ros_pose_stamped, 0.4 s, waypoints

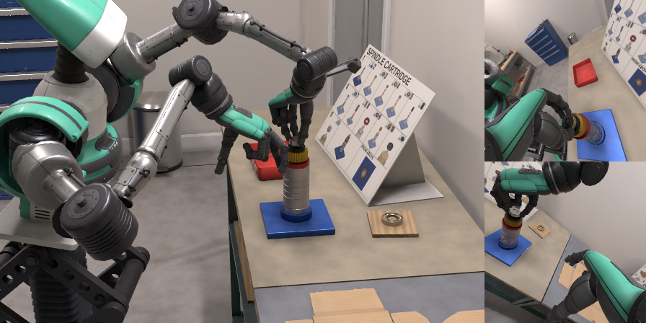R 436 -143 239, 0 0 -100, 98 20 0, 96, tips 15 -12 123, 24 105 124, 6 106 125, -10 40 66, -21 39 59. L 511 87 207, 1 1 -100, 58 -82 0, 24, tips 13 -27 124, 24 -65 125, 6 -66 125, -10 -43 56, -22 -42 51. Camera 600 -1528 875, -12 91 -41, 99 12 -2
right_pose: {position: {x: 0.4363, y: -0.1427, z: 0.2386}, orientation: {x: -0.632, y: -0.775, z: -0.001, w: 0.000}}
right_gripper: {position: 0.0960}
right_thumb: {thumb_x: 0.0150, thumb_y: -0.0123, thumb_z: 0.1230}
right_index: {index_x: 0.0237, index_y: 0.1054, index_z: 0.1243}
right_middle: {middle_x: 0.0061, middle_y: 0.1063, middle_z: 0.1253}
right_ring: {ring_x: -0.0102, ring_y: 0.0398, ring_z: 0.0662}
right_little: {little_x: -0.0215, little_y: 0.0387, little_z: 0.0594}
left_pose: {position: {x: 0.5110, y: 0.0870, z: 0.2075}, orientation: {x: -0.953, y: -0.302, z: -0.008, w: 0.002}}
left_gripper: {position: 0.0238}
left_thumb: {thumb_x: 0.0130, thumb_y: -0.0268, thumb_z: 0.1242}
left_index: {index_x: 0.0241, index_y: -0.0654, index_z: 0.1252}
left_middle: {middle_x: 0.0063, middle_y: -0.0658, middle_z: 0.1255}
left_ring: {ring_x: -0.0099, ring_y: -0.0430, ring_z: 0.0555}
left_little: {little_x: -0.0219, little_y: -0.0418, little_z: 0.0506}

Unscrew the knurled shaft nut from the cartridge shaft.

right_pose: {position: {x: 0.4363, y: -0.1423, z: 0.2385}, orientation: {x: -0.632, y: -0.775, z: -0.001, w: 0.000}}
right_thumb: {thumb_x: 0.0149, thumb_y: -0.0120, thumb_z: 0.1231}
right_middle: {middle_x: 0.0054, middle_y: 0.1063, middle_z: 0.1253}
right_ring: {ring_x: -0.0102, ring_y: 0.0400, ring_z: 0.0658}
right_little: {little_x: -0.0210, little_y: 0.0387, little_z: 0.0598}
left_pose: {position: {x: 0.5106, y: 0.0874, z: 0.2091}, orientation: {x: -0.953, y: -0.301, z: -0.006, w: -0.004}}
left_gripper: {position: 0.0108}
left_thumb: {thumb_x: 0.0133, thumb_y: -0.0257, thumb_z: 0.1242}
left_index: {index_x: 0.0240, index_y: -0.0665, index_z: 0.1251}
left_middle: {middle_x: 0.0067, middle_y: -0.0665, middle_z: 0.1252}
left_ring: {ring_x: -0.0100, ring_y: -0.0432, ring_z: 0.0552}
left_little: {little_x: -0.0216, little_y: -0.0417, little_z: 0.0507}
